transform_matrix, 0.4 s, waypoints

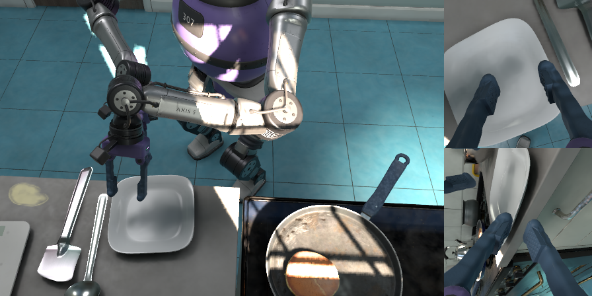R 531 270 38, 47 81 -35, -18 -30 -94, 16. L 626 357 92, 42 34 -84, 63 -78 0, 48. Camera 733 786 829, -37 -42 -83, -75 66 0
right matrix: 0.862 -0.178 0.475 0.531 -0.507 -0.302 0.807 0.270 0.000 -0.937 -0.351 0.038; gripper: 0.016
left matrix: 0.656 0.631 0.415 0.626 0.531 -0.776 0.340 0.357 0.537 -0.003 -0.844 0.092; gripper: 0.048

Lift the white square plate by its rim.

right matrix: 0.862 -0.179 0.475 0.538 -0.507 -0.302 0.807 0.284 -0.001 -0.936 -0.351 0.034
left matrix: 0.522 0.699 0.489 0.751 0.511 -0.715 0.477 0.304 0.683 0.001 -0.730 0.086
